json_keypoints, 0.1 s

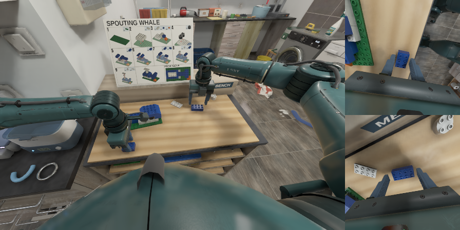R 544 -204 57, 0 0 -100, -16 -99 0, 73. L 348 132 49, 0 0 -100, -100 5 0, 38. Base. Head -7 48. Camera 107 -10 464, 66 -9 -74, -13 -99 0
{"right": {"points": [543.8, -203.2, 176.7, 551.4, -157.7, 56.6, 536.1, -249.6, 56.9]}, "left": {"points": [348.0, 131.9, 168.8, 319.0, 133.3, 48.8, 377.2, 130.7, 48.8]}, "base": [0.0, 0.0, 0.000], "head": [-0.131, 0.839]}

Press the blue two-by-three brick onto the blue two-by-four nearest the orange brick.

{"right": {"points": [543.8, -203.2, 176.9, 551.5, -157.6, 56.7, 536.1, -249.6, 57.1]}, "left": {"points": [348.0, 132.0, 156.5, 319.0, 133.4, 36.5, 377.3, 130.7, 36.6]}, "base": [0.0, -0.2, 0.000], "head": [-0.130, 0.838]}
